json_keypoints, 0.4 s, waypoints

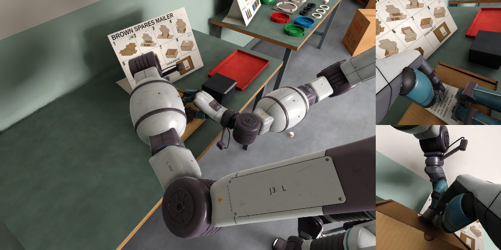R 651 36 897, 83 0 -56, 56 -6 83, 0, tips 22 49 153, 30 66 154, 6 68 154. L 723 26 884, -28 -11 -95, -73 67 13, 0, tips 22 -48 153, 30 -63 154, 6 -57 150. Base. Camera 228 577 1540, 41 -54 -74, -80 -60 0
{"right": {"points": [551.9, 36.9, 964.2, 645.7, 37.0, 888.7, 656.9, 35.9, 905.2], "thumb": [21.7, 49.2, 152.5], "index": [30.2, 66.1, 153.8], "middle": [6.1, 68.0, 154.0]}, "left": {"points": [756.0, 39.4, 998.1, 715.4, 32.8, 884.9, 730.0, 19.4, 882.2], "thumb": [21.6, -48.2, 153.1], "index": [29.6, -62.6, 154.2], "middle": [6.1, -57.3, 150.2]}, "base": [0.0, 0.0, 0.000]}

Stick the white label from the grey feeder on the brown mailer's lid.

{"right": {"points": [553.5, 38.2, 968.1, 646.8, 38.3, 891.9, 659.0, 37.1, 910.0], "thumb": [21.7, 46.6, 151.7], "index": [30.1, 69.6, 153.5], "middle": [6.1, 71.6, 153.7]}, "left": {"points": [755.0, 41.3, 987.1, 713.9, 35.0, 874.1, 728.4, 21.6, 871.3], "thumb": [22.5, -55.4, 151.0], "index": [29.5, -60.5, 153.3], "middle": [5.5, -61.9, 153.5]}, "base": [-0.4, 0.6, 0.000]}
